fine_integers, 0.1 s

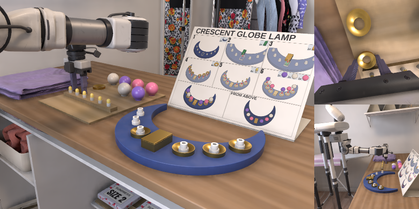R 656 329 21, 0 0 -100, 3 -100 0, 51. Base. Camera 72 -578 337, 71 61 -34, 66 -75 1
65615,32857,2129,31395,420,-9,5069,0,0,0

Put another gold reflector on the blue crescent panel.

65600,32746,4029,31395,428,-17,4070,9,-5,1
